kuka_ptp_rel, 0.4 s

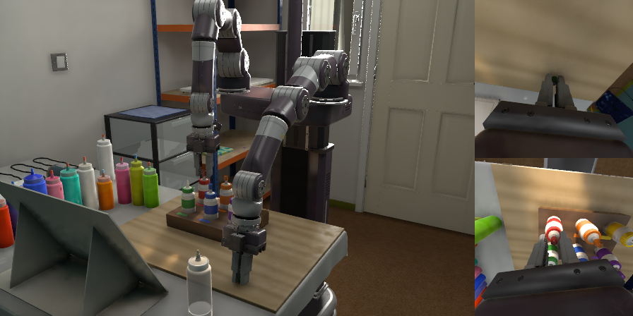R joints -18 31 37 102 0 11 1, 369 -87 153, -1 0 -100, -31 95 0, 26. L joints 4 92 9 32 -1 37 1, 633 234 25, 18 2 -98, -8 100 1, 11. Torso joints 808. Base. Camera 1358 728 597, -78 -54 -30, -57 82 -1

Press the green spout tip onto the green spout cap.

R: PTP_REL {A1 2.26, A2 -6.82, A3 -2.07, A4 4.30, A5 0.13, A6 4.59, A7 -0.14}
R: GRIP(44.0)
L: PTP_REL {A1 -2.12, A2 -14.53, A3 8.51, A4 11.66, A5 0.38, A6 -5.55, A7 -0.54}
L: GRIP(0.0)
